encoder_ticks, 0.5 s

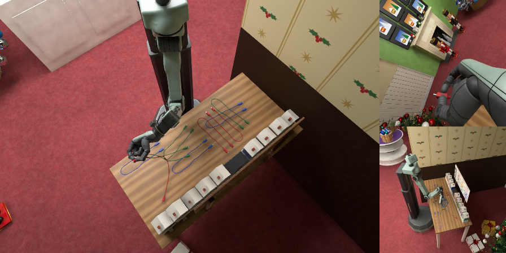R joints 12 15 131 -46 -90 132, 577 -282 387, 88 -45 -15, -47 -76 -45, 0, tips 22 41 128, 25 68 131, 8 54 76, -14 52 67. Torso joints 665. Base. Camera 914 -46 1485, -38 4 -92, 21 98 -4
2185,2216,3543,1529,1027,3555,0,22,41,128,25,68,131,8,54,76,-14,52,67,665,0,0,2048

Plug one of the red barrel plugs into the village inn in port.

2136,2281,3668,1559,1027,3627,0,24,57,120,28,50,120,8,54,76,-14,52,67,665,0,0,2048
